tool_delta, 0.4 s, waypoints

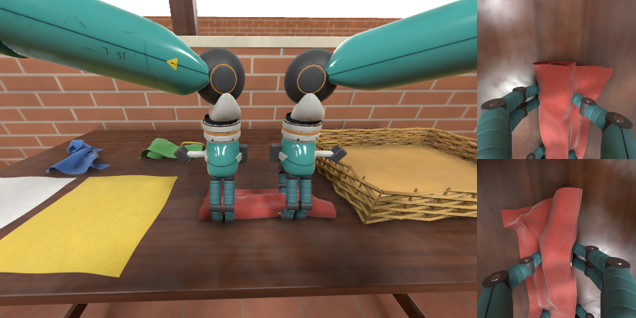R 103 243 255, 0 100 0, 0 0 -100, 44, tips 0 -30 145, 12 31 146, -12 31 146. L -26 242 250, 0 100 0, 2 0 100, 49, tips 0 33 145, 12 -34 146, -12 -34 146. Base. Head 0 29. Camera 260, 0 48 88, 100 0 0

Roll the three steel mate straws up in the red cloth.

R500497501500500500478t500506500i500494499m500494500 L500502501499500500484t500491498i500507499m500506499 B500500500
